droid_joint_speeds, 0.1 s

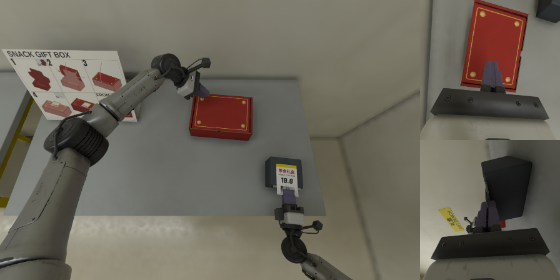R joints -32 46 -37 123 -84 -58 20, 272 -281 78, 99 -11 -12, -12 1 -99, 1. L joints 63 19 -69 63 -81 66 -63, 628 24 178, -5 -67 -74, -100 7 1, 0. Torso joints 429. Head 0 69. Camera 216 0 752, 36 0 -93, 0 -100 0

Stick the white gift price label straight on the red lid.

[0.00, 0.00, 0.00, 0.00, 0.00, 0.00, 0.00, 1.00, 0.00, 0.00, 0.00, 0.00, 0.00, 0.00, 0.00, 1.00, 0.000, 0.00, 0.00]
